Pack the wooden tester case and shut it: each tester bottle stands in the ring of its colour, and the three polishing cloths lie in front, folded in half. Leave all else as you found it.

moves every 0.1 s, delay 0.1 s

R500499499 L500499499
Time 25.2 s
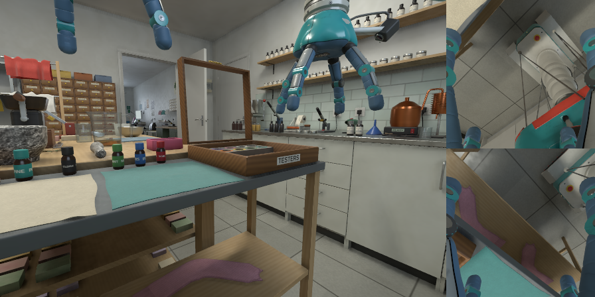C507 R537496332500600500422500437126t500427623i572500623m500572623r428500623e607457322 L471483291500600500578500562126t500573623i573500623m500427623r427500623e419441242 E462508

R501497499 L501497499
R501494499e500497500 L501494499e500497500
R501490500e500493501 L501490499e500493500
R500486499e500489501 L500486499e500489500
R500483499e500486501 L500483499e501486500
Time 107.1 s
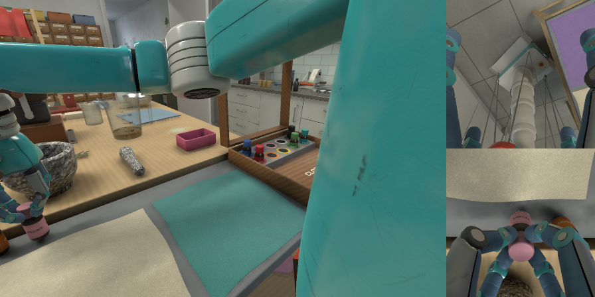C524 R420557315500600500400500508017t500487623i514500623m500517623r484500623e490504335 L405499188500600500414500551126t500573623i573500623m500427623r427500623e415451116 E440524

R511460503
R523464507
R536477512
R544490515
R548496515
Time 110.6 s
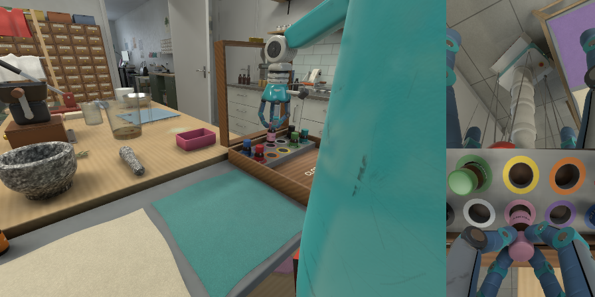C524 R538550404500600500400500508017t500487623i514500623m500517623r484500623e578465352 L405499188500600500414500551126t500573623i573500623m500427623r427500623e415451116 E440524

hold
R501500499
R502502499
R502504499
R501504500
R500504500
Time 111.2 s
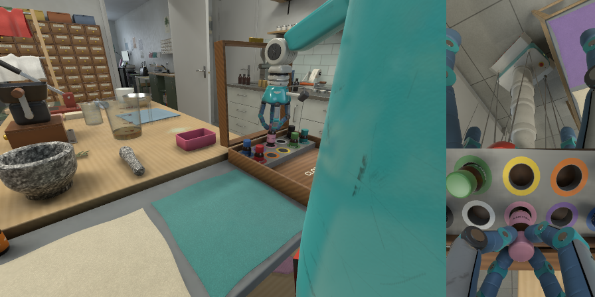C524 R539552404500600500400500508017t500487623i514500623m500517623r484500623e578465352 L405499188500600500414500551126t500573623i573500623m500427623r427500623e415451116 E440524

R500504500
R501504500
R501504499
R500505499
R500505499
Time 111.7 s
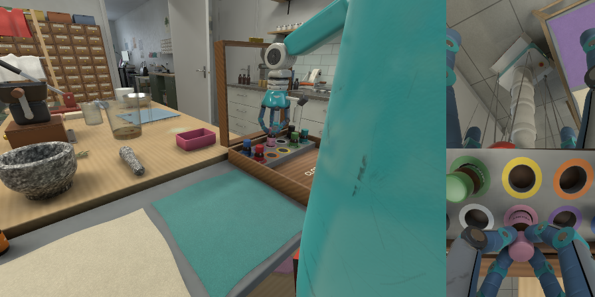C524 R539554404500600500400500508017t500487623i514500623m500517623r484500623e578468352 L405499188500600500414500551126t500573623i573500623m500427623r427500623e415451116 E440524

R500504500
R501504500
R500504500
R500504500
R500504500
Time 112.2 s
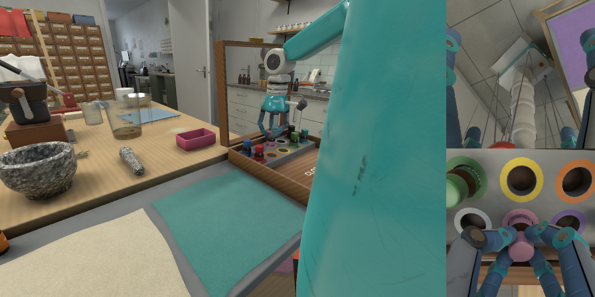C524 R539558404500600500400500508017t500487623i514500623m500517623r484500623e578470353 L405499188500600500414500551126t500573623i573500623m500427623r427500623e415451116 E440524

R501503499
R500499500
hold
R500499500
hold
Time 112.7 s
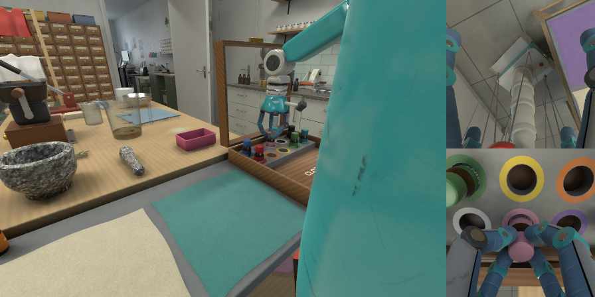C524 R539558404500600500400500508017t500487623i514500623m500516623r484500623e578471353 L405499188500600500414500551126t500573623i573500623m500427623r427500623e415451116 E440524

R501499499
hold
Rt500510495i485500492m500485493r515500492
Rt500503499i495500498m500495498r505500498
Rt500499500i501500500m500501500r499500500
Rt500498500i502500500m500502500r498500500
Rt500497500i503500500m500503500r497500500
Rt500496500i504500500m500504500r496500500
